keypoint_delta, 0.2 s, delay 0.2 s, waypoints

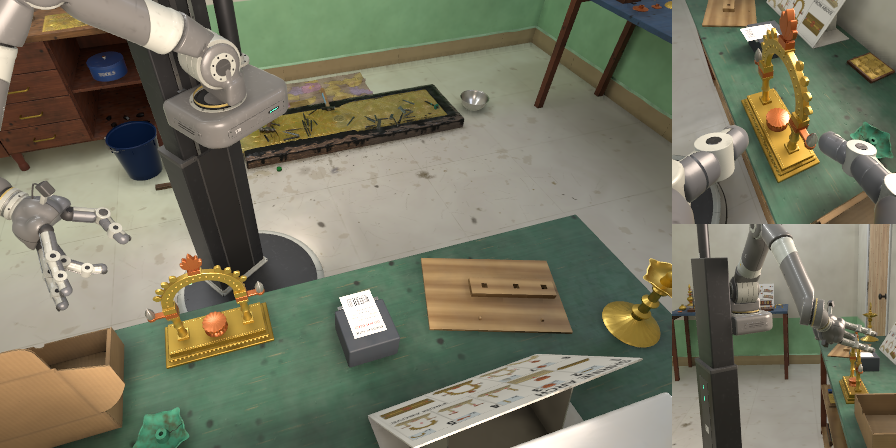R -470 686 581, 83 52 -19, -20 -4 -98, 60, tips 0 -43 176, 30 124 157, 0 40 178, -30 125 157. Base. Camera 960, -1 72 69, 100 1 0

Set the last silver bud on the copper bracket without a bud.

R487473520501500507501502498t500500500i500500501m500500500r500500501 B500500499
